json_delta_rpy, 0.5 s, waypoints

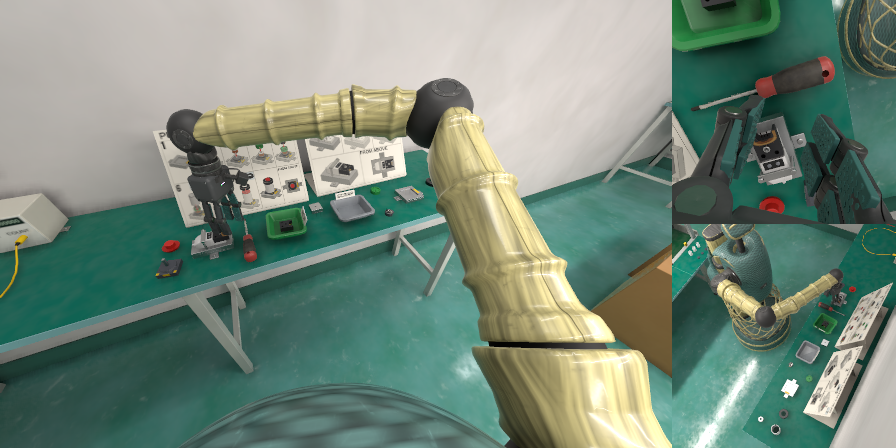R 623 234 105, -3 1 -100, -96 29 3, 48. Head -6 41. Camera 134 -9 496, 75 -8 -66, -10 -99 0

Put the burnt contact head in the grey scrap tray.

{"arm": {"position": {"x": 8.8, "y": 16.5, "z": 10.7}, "rotation": {"roll": 0.1, "pitch": -1.1, "yaw": -61.9}}, "head": {"pan": 0.2, "tilt": 0.0}}
